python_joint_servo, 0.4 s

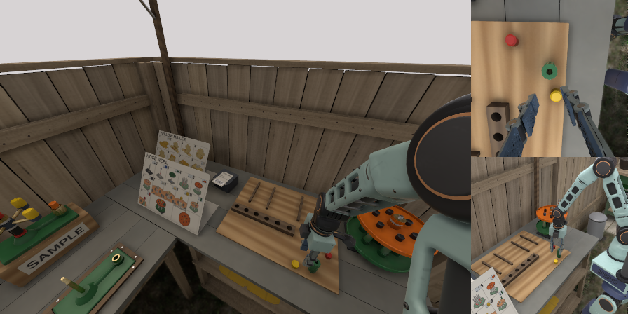R joints -33 23 -8 128 6 29 81, 367 161 97, 1 0 -100, -88 -48 -1, 44. Torso joints 424. Base. Camera -12 191 728, 64 52 -57, 63 -77 0
arm.servo_j([-0.575, 0.405, -0.143, 2.236, 0.111, 0.498, 1.412])
arm.gripper.move(0.044)
torso.move(0.424)
base.move(0.000, 0.000, 0.000)

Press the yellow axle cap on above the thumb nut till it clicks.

arm.servo_j([-0.572, 0.474, -0.079, 2.273, 0.108, 0.390, 1.320])
